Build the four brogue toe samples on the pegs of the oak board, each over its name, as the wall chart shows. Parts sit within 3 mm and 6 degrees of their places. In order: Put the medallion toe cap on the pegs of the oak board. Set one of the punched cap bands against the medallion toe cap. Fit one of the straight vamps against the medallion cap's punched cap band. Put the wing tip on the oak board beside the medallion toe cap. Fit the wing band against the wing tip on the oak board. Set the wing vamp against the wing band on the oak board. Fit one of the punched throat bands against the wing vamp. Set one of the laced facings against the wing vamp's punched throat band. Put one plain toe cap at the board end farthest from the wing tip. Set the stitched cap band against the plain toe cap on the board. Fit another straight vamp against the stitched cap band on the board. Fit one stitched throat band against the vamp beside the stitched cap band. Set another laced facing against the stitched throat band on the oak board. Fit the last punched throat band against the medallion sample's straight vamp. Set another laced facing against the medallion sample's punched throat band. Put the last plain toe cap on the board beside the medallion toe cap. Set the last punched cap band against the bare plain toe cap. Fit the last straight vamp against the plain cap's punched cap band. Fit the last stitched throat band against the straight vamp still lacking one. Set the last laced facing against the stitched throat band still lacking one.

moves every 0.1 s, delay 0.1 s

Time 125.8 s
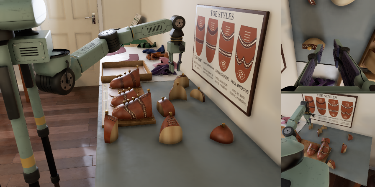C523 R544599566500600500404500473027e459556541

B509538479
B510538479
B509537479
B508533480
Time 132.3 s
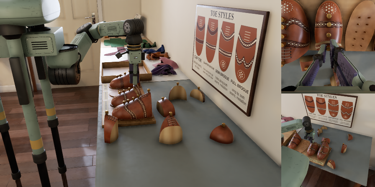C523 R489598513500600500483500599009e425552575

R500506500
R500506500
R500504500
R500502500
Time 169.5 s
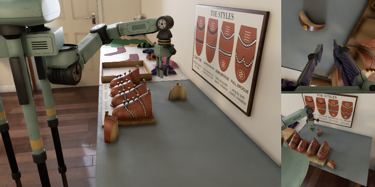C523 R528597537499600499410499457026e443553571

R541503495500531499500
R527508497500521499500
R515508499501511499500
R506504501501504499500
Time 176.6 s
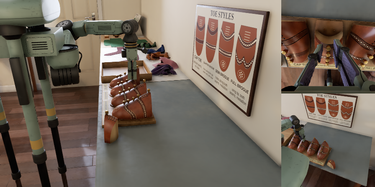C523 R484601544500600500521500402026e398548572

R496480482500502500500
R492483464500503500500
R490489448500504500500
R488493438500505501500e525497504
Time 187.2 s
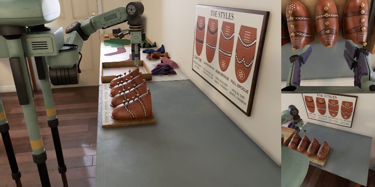C523 R489579544501600500493500600080e409550574

R464478494e472494493
R471484496e478496494
R480489498e481492492
R490495499e488491493
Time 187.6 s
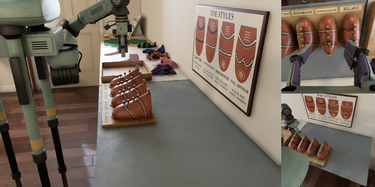C523 R474570542501600500493500600080e397547571

hold
hold
R500500500
hold
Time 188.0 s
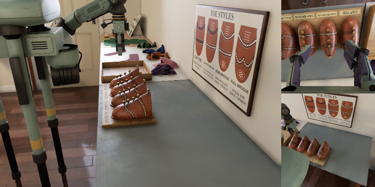C523 R471568542500600500493500600080e394545569

hold
hold
hold
hold
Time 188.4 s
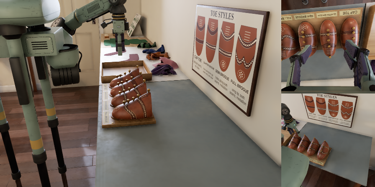C523 R471568542500600500493500600080e394545569

hold
hold
hold
hold
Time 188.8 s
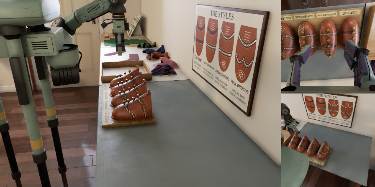C523 R471568542500600500493500600080e394545569

done
